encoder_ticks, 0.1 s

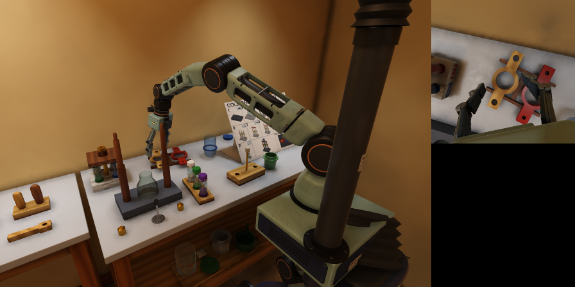R joints -23 57 -17 57 22 54 157, 724 200 814, 22 12 -97, 46 -89 0, 96. Torso joints 246. Base. Camera -260 537 1278, 76 -51 -40, -56 -83 -1
1789,2700,1854,2697,2297,2663,3829,96,246,0,0,2048

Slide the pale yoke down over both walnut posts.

1789,2707,1854,2695,2298,2658,3834,96,246,0,0,2048
